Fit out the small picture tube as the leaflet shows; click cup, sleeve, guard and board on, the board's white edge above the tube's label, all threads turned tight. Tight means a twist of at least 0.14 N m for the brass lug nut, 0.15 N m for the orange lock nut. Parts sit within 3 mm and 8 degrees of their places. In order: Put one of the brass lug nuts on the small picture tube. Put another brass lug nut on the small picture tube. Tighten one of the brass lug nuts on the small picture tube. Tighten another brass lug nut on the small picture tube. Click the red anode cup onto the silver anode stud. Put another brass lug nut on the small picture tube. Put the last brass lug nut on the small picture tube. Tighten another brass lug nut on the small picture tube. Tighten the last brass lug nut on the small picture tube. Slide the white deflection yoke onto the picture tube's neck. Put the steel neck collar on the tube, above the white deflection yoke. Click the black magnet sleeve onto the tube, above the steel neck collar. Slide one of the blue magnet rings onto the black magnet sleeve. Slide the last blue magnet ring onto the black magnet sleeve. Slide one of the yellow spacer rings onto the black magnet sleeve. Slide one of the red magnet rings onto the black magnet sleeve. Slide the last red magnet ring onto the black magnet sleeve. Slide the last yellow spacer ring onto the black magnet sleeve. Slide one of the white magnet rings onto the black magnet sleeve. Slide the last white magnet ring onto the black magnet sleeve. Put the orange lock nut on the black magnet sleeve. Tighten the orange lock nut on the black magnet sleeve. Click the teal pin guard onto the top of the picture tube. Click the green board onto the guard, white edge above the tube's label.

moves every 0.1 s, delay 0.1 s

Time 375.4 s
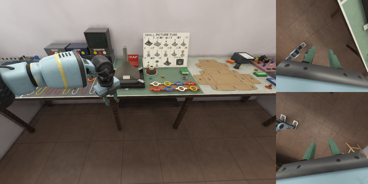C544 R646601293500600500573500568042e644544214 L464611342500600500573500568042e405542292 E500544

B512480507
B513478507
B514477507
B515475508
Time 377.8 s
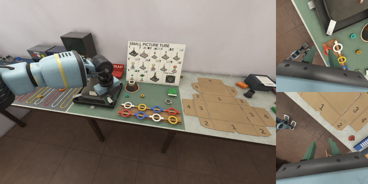C544 R646601293500600500573500568042e642544213 L464610342500600500573500568042e403542291 E500544

B523463512
B522463512
B522464512
B521465512
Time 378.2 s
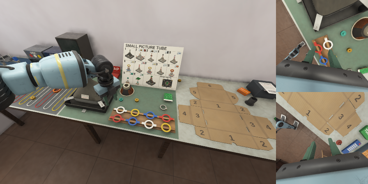C544 R646600293500600500573500568042e642544213 L464611342500600500573500568042e404542291 E500544

B521466511
B520467510
B519469510
B518470510
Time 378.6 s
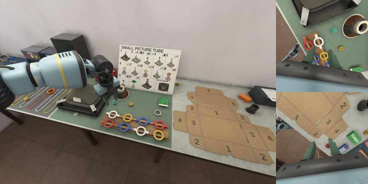C544 R646601293500600500573500568042e642544213 L464611342500600500573500568042e404542291 E500544

B517472509
B516473509
B515475508
B514477508
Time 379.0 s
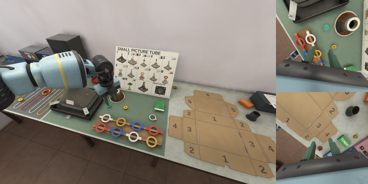C544 R646601293500600500573500568042e643544214 L464611342500600500573500568042e404542292 E500544

B512479507
B511481506
B510483505
B509485505
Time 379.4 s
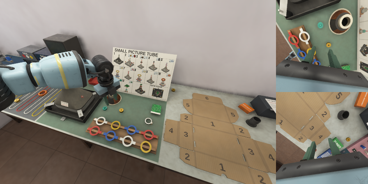C544 R646601293499600500573500568042e643544214 L464610342500600500573500568042e404542292 E500544

B508487504
B507489504
B505491503
B504493502
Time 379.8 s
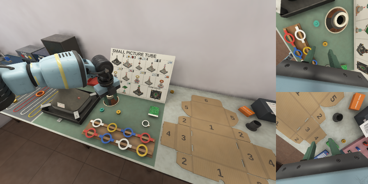C544 R646601293499600500573500568042e644544214 L464611342500600500573500568042e405542292 E500544

B502496501
hold
hold
hold
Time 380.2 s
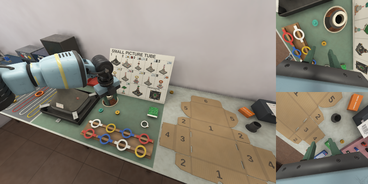C544 R646601293499600500573500568042e644544215 L464611342500600500573500568042e405542292 E500544

hold
hold
hold
R517510500500504500500 L501503500500487500500
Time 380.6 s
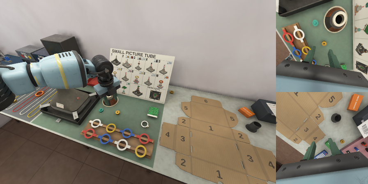C544 R646601293500600500573500568042e644544215 L464611342500600500573500568042e405542292 E500544

R536520501500507500500 L502506500500473500500
R548528501500509500500 L503507500500467500500
R553530501500511500500 L503507501500465500500
R555531501500511500500 L503508501500464500500
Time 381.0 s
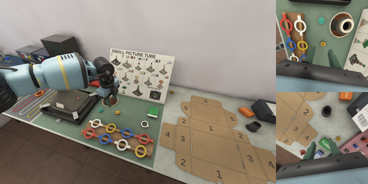C544 R662610293499600500580501560042e644545217 L465613342500600500541500591042e406543292 E500544

R553530501500510499500 L503508501500464500500
R545525502500509499500 L502507500500464500500
R533519501500507499500 L502507500500464500500e503500501
R518510501 L503508500500464500500e504500501
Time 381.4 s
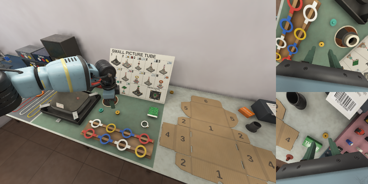C544 R683621293499600499588501547042e643547229 L466616342500600500487500599042e407545293 E500544

R506503500501501499500 L503507501500464500500e504502501
L503508500500463500500e503504501
L502508500500464500500e503503501
R500499501500500500500 L502507500500464500500
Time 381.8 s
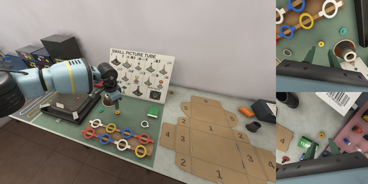C544 R686623293500600500589500546042e642548232 L467620342500600500437500578042e409546294 E500544

L503506501500465500500
L503507500500468500500
L502505500500474500500
L501503500500486500500
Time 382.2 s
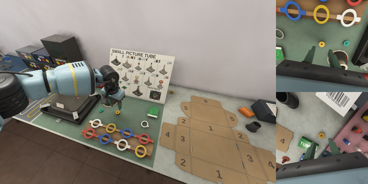C544 R686623293500600500589500546042e642549232 L468623342500600500408500538042e410548294 E500544

hold
L500500500500499500500
hold
hold
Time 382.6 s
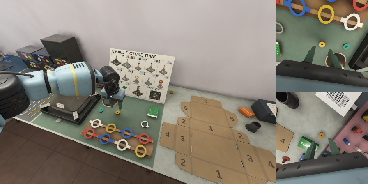C544 R686623293500600500589500546042e642549232 L468623342500600500405500530042e411548294 E500544

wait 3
L500517500
L500532500501501501500
L500535499
L499526500
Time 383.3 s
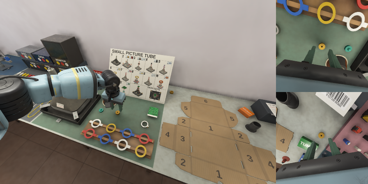C544 R686623293500600500589500546042e642549232 L468630342500600500405500531042e412552294 E500544

L500515499
L500505500
hold
hold
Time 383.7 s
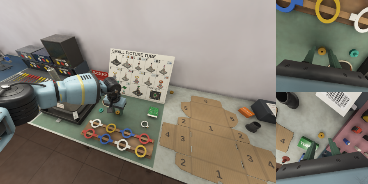C544 R686623293500600500589500546042e642549232 L468637342500600501405499531042e413556294 E500544

L500499500500500500477
hold
hold
hold
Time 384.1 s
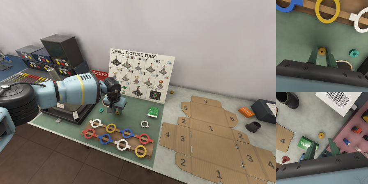C544 R686623293500600500589500546042e642549232 L468637342499600501405499531023e413556294 E500544

hold
hold
R499506499 L500485500500492500500
R499511499 L499470499500482500500
R500508499 L492469493500472500500e484479497
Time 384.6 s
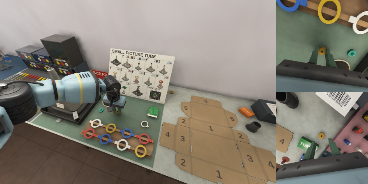C544 R686625293500600500589500546042e642549232 L468633342499600501403499523023e413555294 E500544

R500503499 L484477485499464500500e477481494
L480481481499460499500
L478483479500459499500
L478484479500459500500
